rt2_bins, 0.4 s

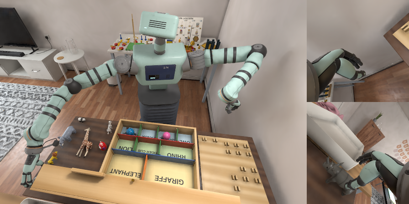R 632 -610 115, 23 -4 -97, 95 -20 23, 69, tips 13 -2 105, 20 80 106, 6 80 105. L 333 403 160, -25 -3 -97, 13 -99 0, 15, tips 13 -25 104, 20 -53 105, 5 -53 105. Base. Camera 881 -86 818, -70 4 -71, 6 100 -1

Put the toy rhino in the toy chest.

0 130 126 121 129 128 124 37 128 128 128 128 128 128 128 128 128 128 128 128 128 128 128 207 128 128 128 128 128 128 128 128 128 128 128 128
